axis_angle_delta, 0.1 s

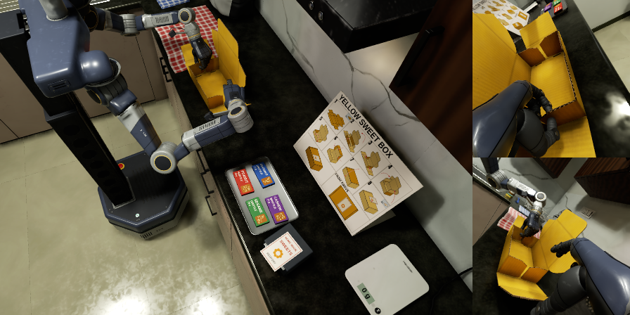R 479 -274 166, 16 48 -87, 27 82 50, 96, tips 15 -12 123, 24 106 124, 6 105 125, -10 40 66, -22 40 60. L 495 79 42, -9 -4 -100, -23 97 -2, 0, tips 17 -36 106, 20 -50 107, 6 -45 63, -10 -43 55, -22 -41 51. Base. Camera 129 -1045 1067, 24 48 -84, 90 -44 0

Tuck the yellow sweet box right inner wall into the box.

right position: 0.1 -0.1 -0.1; thumb: 0.0 0.4 0.1; index: 0.0 -0.2 0.1; middle: 0.0 -0.1 0.0; ring: 0.0 0.0 0.0; little: 0.0 0.0 0.0
left position: 0.0 0.2 -0.8; rotation: 0.51 0.78 0.37 1.3; thumb: 0.6 -2.0 -1.2; index: 0.3 1.5 -1.1; middle: 0.0 0.1 0.0; ring: 0.0 0.0 0.0; little: 0.0 0.0 0.1
base: 0.0 0.0 0.0
